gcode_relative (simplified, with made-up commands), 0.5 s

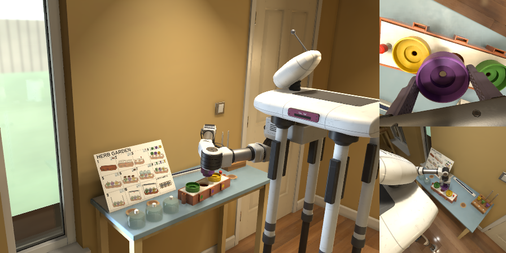R 594 112 144, 0 0 -100, -62 79 -1, 77. Base. Camera -710 1349 900, 74 -62 -28, -64 -77 3

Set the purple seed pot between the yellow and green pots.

G91 G1 X0.5 Y20.4 Z-30.6 A0.0 B0.0 C0.0 S67.0
